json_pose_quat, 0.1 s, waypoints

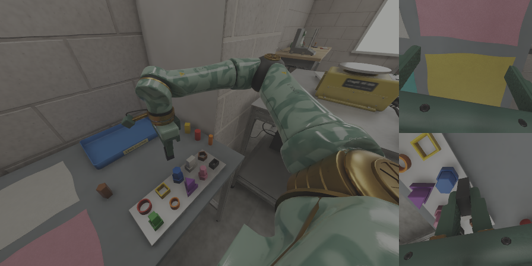R 471 -202 136, 0 1 -100, 97 -22 0, 14. L 451 296 180, -1 0 -100, -99 12 1, 110. Base. Camera 182 -60 460, 55 -54 -63, -70 -71 0
{"right": {"position": [0.471, -0.202, 0.136], "rotation": [0.003, -0.782, -0.623, -0.001], "gripper": 0.014}, "left": {"position": [0.451, 0.296, 0.180], "rotation": [0.004, 0.665, -0.747, -0.006], "gripper": 0.110}, "base": [0.000, 0.000, 0.000]}

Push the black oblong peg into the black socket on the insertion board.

{"right": {"position": [0.446, -0.240, 0.135], "rotation": [0.003, -0.757, -0.653, 0.003], "gripper": 0.000}, "left": {"rotation": [0.003, 0.665, -0.747, -0.006]}}
